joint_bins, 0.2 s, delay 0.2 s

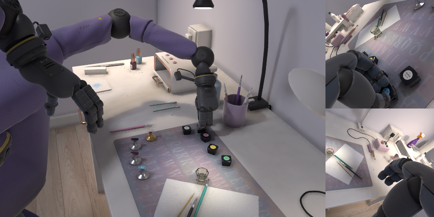R joints 143 1 -84 102 -89 96 -79, 441 73 268, 0 0 -100, 100 0 0, 83, tips 17 -11 104, 26 92 107, 7 92 107. L joints -46 108 45 77 140 -56 -72, 567 482 33, 1 -1 -100, -57 82 -2, 9, tips 16 -27 104, 26 -52 106, 7 -52 106. Torso joints 152. Camera 785 -278 576, -36 77 -53, 91 42 1

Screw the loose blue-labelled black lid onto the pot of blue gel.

128 128 128 128 128 128 128 255 128 128 128 128 128 128 128 128 128 128 128 128 128 128 128 128 17 128 127 128 128 128 128 128 128 128 128
